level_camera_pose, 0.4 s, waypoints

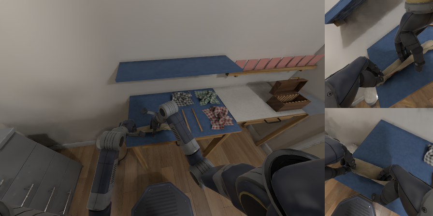R -59 589 327, -24 87 -43, -19 39 90, 47, tips 15 16 124, 21 78 125, 4 78 125, -12 78 122, -28 81 110. L -165 572 317, 7 99 14, 8 14 -99, 0, tips 15 -42 125, 22 -55 127, 4 -48 126, -13 -47 121, -28 -49 109. Base. Head -9 49. Camera 1442, 0 75 66, 100 0 0
R485647332476587457481539590047t500500500i500500500m500500500r500500500l500500500 L459643329507599514508514401000t500500500i500500500m500500500r500500500l500500500 B500500500 E500500

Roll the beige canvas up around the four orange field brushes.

R491648332476587457480539590046i500501500m500501500r500499500l500499500 L459643329507599514508514401001t501483493i499512496m501506496l501499500 E499500
